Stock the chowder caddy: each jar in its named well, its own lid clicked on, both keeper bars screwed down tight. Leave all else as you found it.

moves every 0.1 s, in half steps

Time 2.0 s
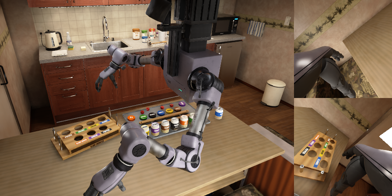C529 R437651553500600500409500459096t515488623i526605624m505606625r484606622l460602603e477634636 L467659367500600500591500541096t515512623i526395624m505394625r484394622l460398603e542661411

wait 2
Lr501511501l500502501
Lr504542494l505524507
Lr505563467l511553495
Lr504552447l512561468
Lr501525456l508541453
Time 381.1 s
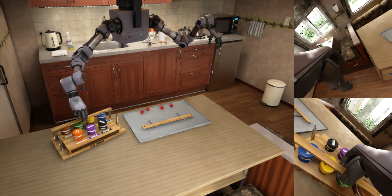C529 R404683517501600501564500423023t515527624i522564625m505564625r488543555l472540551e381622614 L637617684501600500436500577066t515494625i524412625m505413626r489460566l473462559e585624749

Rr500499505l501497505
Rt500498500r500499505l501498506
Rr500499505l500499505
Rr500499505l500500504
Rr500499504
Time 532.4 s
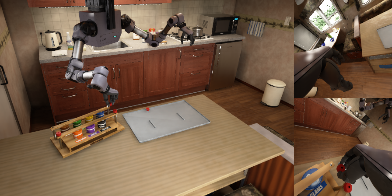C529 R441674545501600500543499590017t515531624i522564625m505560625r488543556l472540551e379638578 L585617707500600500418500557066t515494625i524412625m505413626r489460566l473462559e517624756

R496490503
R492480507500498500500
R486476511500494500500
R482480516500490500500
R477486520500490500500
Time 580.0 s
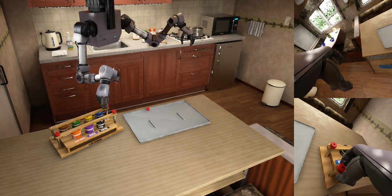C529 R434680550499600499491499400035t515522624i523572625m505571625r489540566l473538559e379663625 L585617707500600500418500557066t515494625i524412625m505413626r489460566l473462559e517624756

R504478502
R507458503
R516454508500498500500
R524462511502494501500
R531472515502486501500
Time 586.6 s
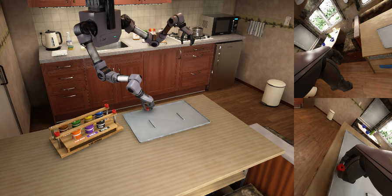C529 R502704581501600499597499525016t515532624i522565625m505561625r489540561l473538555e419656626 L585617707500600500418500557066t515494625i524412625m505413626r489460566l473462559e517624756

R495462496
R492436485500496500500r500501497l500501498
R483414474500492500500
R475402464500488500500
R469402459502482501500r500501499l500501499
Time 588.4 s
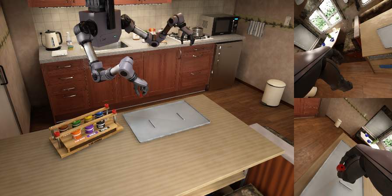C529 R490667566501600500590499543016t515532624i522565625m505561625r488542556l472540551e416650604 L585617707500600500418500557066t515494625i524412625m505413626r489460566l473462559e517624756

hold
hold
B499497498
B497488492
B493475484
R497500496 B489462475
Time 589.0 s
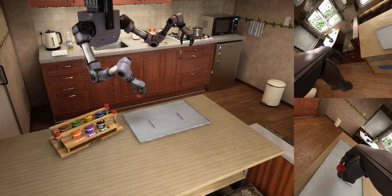C529 R485667562502600499591499541016t515532624i522565625m505561625r488542556l472540551e410650601 L582617700500600500419500559066t515494625i524412625m505413626r489460566l473462559e515624751

B485451468
B483444463
B481438459
B480437458
B480438459
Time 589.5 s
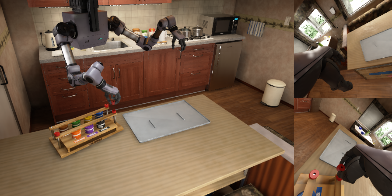C529 R442667535502600499596499528016t515532624i522565625m505561625r488542556l472540551e374650584 L557617660500600500428500569066t515494625i524412625m505413626r489460566l473462559e498624718

B482443462
B485452468
B488461474
B492473482
B496486490
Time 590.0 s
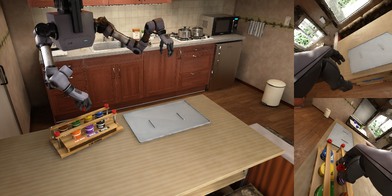C529 R405667518501600499598499518016t515532624i522565625m505561625r488542556l472540551e343650574 L533617629500600500435500576066t515494625i524412625m505413626r489460566l473462559e480624694

hold
hold
hold
hold
hold
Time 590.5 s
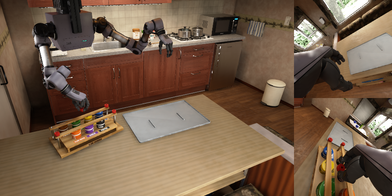C529 R404667518501600499599499517016t515532624i522565625m505561625r488542556l472540551e342650574 L532617628501600500436500577066t515494625i524412625m505413626r489460566l473462559e480624693

R485500489500498500500
R467500476500496500500
R444500458500486500500
R434500449500474500500
R424500442500466500500
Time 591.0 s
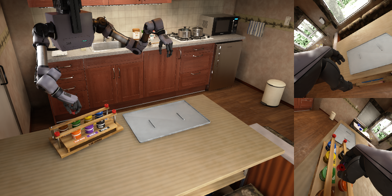C529 R392667509501600499595499530016t515532624i522565625m505561625r488542556l472540551e332647566 L532617628500600500436500577066t515494625i524412625m505413626r489460566l473462559e480624693

R420500440500464500500
R418504439500464500500
R423504439500468500500
R429506444500474500500
R440508454500484500500
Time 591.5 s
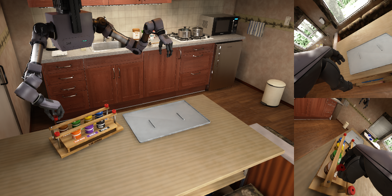C529 R372668494502600500584498555016t515532624i522565625m505561625r488542556l472540551e323635552 L532617628500600500436500577066t515494625i524412625m505413626r489460566l473462559e480624693

R460516472500492500500
R478520485
R494520495
R499518497
R502514501499500502500
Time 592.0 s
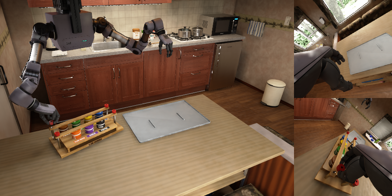C529 R368673491502600500582498557016t515532624i522565625m505561625r488542556l472540551e323633550 L532617628501600500436500577066t515494625i524412625m505413626r489460566l473462559e480624693

hold
R500502500
hold
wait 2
Rt504527489i499484495r500501499
hold
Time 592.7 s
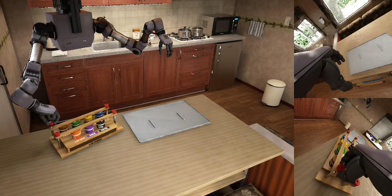C529 R368674491501600500582499557016t515532624i522565625m505561625r488543556l472540551e323633550 L532617628500600500436500577066t515494625i524412625m505413626r489460566l473462559e480624693

hold
R496500500
R491498500
R489498499
R491498500
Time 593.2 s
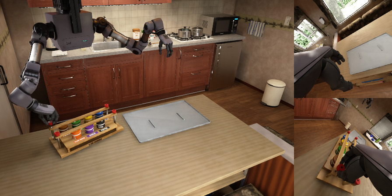C529 R366673491501600500582499557016t516532624i522565625m505561624r488543555l472540551e322633550 L532617628500600500436500577066t515494625i524412625m505413626r489460566l473462559e480624693

hold
hold
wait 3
Ri499483494m500488495
hold
hold
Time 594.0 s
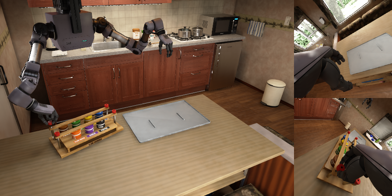C529 R366673491501600500582499557016t516532624i522565625m505561625r488543555l472540551e321633550 L532617628501600500436500577066t515494625i524412625m505413626r489460566l473462559e480624693

R501502498
R503504499
R502508501
R502512501
R500516500
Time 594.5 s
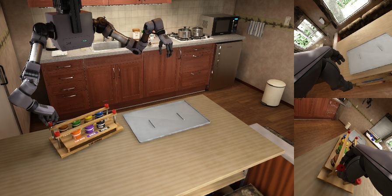C529 R366675491501600500582499557016t516532624i522565625m505561625r488543555l472540551e322633550 L532617628500600500436500577066t515494625i524412625m505413626r489460566l473462559e480624693

R500514500
R498510499
R498506499
R498504499
R499504502
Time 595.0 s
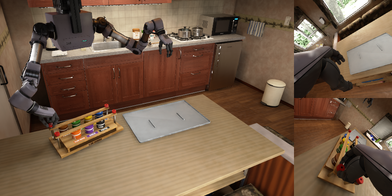C529 R366677491502600500582499557016t516532624i522565625m505561625r488543555l472540551e322634550 L532617628501600500436500577066t515494625i524412625m505413626r489460566l473462559e480624693

R500504500
R500504500
hold
hold
R499500502500526500500t503526489i499484494
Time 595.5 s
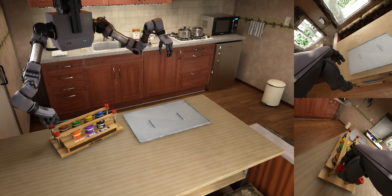C529 R366678491502600500582499557016t516532624i522565625m505561625r488543555l472540551e322634550 L532617628501600500436500577066t515494625i524412625m505413626r489460566l473462559e480624693

R497502501500556500500t502525490m500489495
R497502501500582500500t502524491i499485495
R498502499500600500500i499486495m500490496
R500502500500610500500
R500502500498612499500
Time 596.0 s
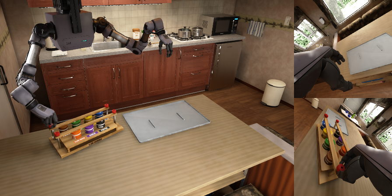C529 R366678491500600499599500489017t515531624i522564625m505561625r488543555l472540551e305643562 L532617628500600500436500577066t515494625i524412625m505413626r489460566l473462559e480624693

R502502501498612499500
R502502501498614499500
R503502499498612499500
R503502499498614499500
R502502496497612501500
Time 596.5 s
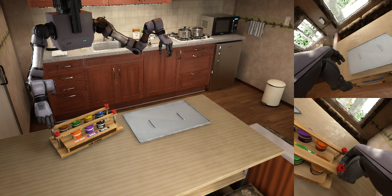C529 R366678492500600499545499411017t515530624i522563624m505560625r488543555l472540551e313655579 L532617628500600500436500577066t515494625i524412625m505413626r489460566l473462559e480624693

R502502496499612502500
R504502497499612502500t504526491i499489497m500492497
R504500497499610502500
R504500497498612504500
R502502496498610504500t504520494i499492498m500494498
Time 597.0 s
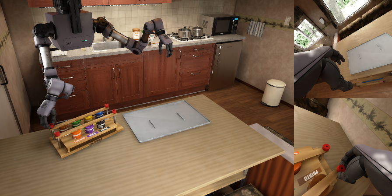C529 R366678492499600500451500413017t513529624i522562624m505560625r488543555l472540551e340654581 L532617628501600500436500577066t515494625i524412625m505413626r489460566l473462559e480624693

R502502496499594502500t502507498i500498499m500498499
R502500496499576502500t501500500i500501500m500500499
R502500496499546502500t501500500m500501500
Rt501500500i500502500
R501502498500480500500m500501500
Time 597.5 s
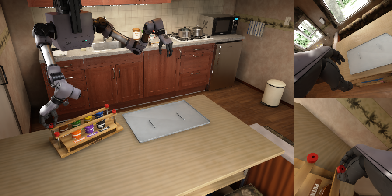C529 R366678492498600500413499451022t512526625i522563624m505562625r488543555l472540551e351647574 L532617628501600500436500577066t515494625i524412625m505413626r489460566l473462559e480624693

R501500498500448500500t502499500i500504500m500503500
R500502500500418500500t502496499i501506500m500508499r500499503l500499502
R500500500500400500500t502496500i500505501m500508500r500497506l500499504
R497500501500392500500t501498500m500505500r500497507l500499504
R498500499500388500500r500498506l500499505
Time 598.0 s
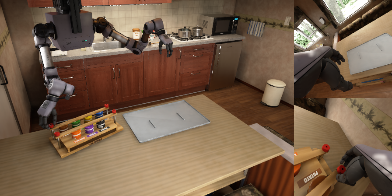C529 R366678491498600500466499406033t515522624i523570625m505570625r489540560l473539555e337656583 L532617628500600500436500577066t515494625i524412625m505413626r489460566l473462559e480624693

R500500500500390500500t500501500r500500505l500499504
R500500500501390498500t500501500
R500498500501390498500l500499502
R500498500501390498500r500500501
R500500500501388498500l500500501
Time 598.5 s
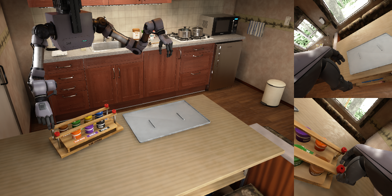C529 R366678491498600498560500420032t515523624i523570625m505570625r489540565l473537559e311654577 L532617628500600500436500577066t515494625i524412625m505413626r489460566l473462559e480624693

R498500499502390496500
R498498499502388496500
R500498500504390497500
R501498498503390499500
R501498498503392499500t500502500i500498500m500499500
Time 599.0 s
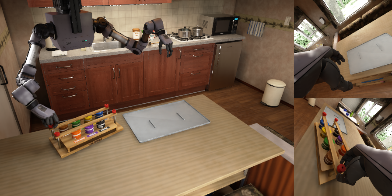C529 R366679491500600498600500504032t515523624i523570625m505570625r489540566l473538560e307642560 L532617628501600500436500577066t515494625i524412625m505413626r489460566l473462559e480624693

R500496500503406499500t500505500i500495500m500496501
R501498503503424499500t500506500m500492501
R502498501502454501500i499495500m500495500
R500498500502484501500t500504500i500501500m500494500
R500500500502520501500t500504500i500501500
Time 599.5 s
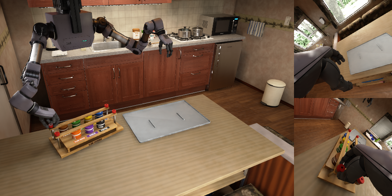C529 R366678491502600499583499556022t515529625i522566626m505564626r489540566l473538560e322634551 L532617628501600500436500577066t515494625i524412625m505413626r489460566l473462559e480624693

R498500499500552500500t501506499i500495499m500496499l500500499
R499502502500580500500t502517494i499488497m500491495r500500498l500500498
R499502502500600500500t504527489i499483495m500486493r500500497l500500497
R499502502500612500500m500488494
R501500503500610500500t504526490i499483495m500488495r500500497l500500498
